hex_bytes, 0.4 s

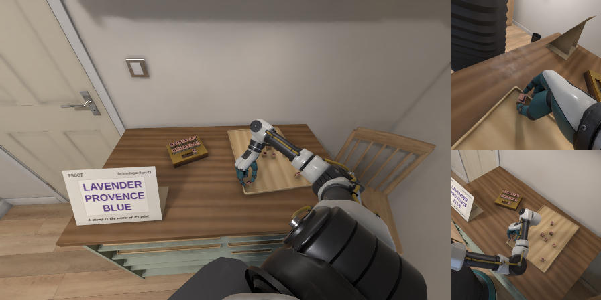R 105 584 417, 16 94 -30, -89 0 -46, 17, tips 15 24 124, 15 68 126, 7 44 74, -10 40 66, -21 39 59. Base. Head -40 42. Camera 1470, 1 69 72, 100 -1 0

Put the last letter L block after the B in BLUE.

7FD7F9828800800800EB580480F7F48057E6805800800800800800800800800800800800800800800
